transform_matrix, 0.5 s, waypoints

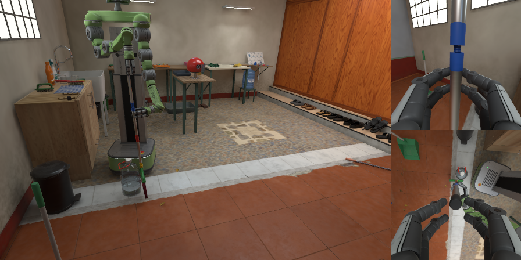R 495 169 1104, 0 0 -100, -93 -36 0, 31, tips 18 -24 147, 18 24 147, -18 24 147, -18 -23 147. L 495 165 785, 70 -71 0, -71 -70 0, 13, tips 18 15 146, 18 -15 146, -18 -15 145, -18 14 146. Base. Camera 2139 560 1347, -92 5 -39, 4 100 2
right matrix: 0.356 -0.934 0.004 0.495 -0.934 -0.356 0.001 0.169 0.001 -0.004 -1.000 1.104; gripper: 0.031; thumb: 0.018 -0.024 0.147; index: 0.018 0.024 0.147; middle: -0.018 0.024 0.147; ring: -0.018 -0.023 0.147
left matrix: -0.002 -0.710 0.705 0.495 -0.002 -0.705 -0.710 0.165 1.000 -0.003 0.001 0.785; gripper: 0.013; thumb: 0.018 0.015 0.146; index: 0.018 -0.015 0.146; middle: -0.018 -0.015 0.145; ring: -0.018 0.014 0.146
base: 0.000 0.000 0.000

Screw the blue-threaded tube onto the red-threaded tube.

right matrix: 0.999 -0.050 0.002 0.483 -0.050 -0.999 0.003 0.153 0.002 -0.003 -1.000 1.104; gripper: 0.032
left matrix: -0.004 -0.709 0.705 0.495 0.002 -0.705 -0.709 0.165 1.000 -0.001 0.004 0.786; gripper: 0.001; thumb: 0.018 -0.011 0.132; index: 0.019 0.024 0.121; middle: -0.017 0.020 0.124; ring: -0.017 -0.017 0.130
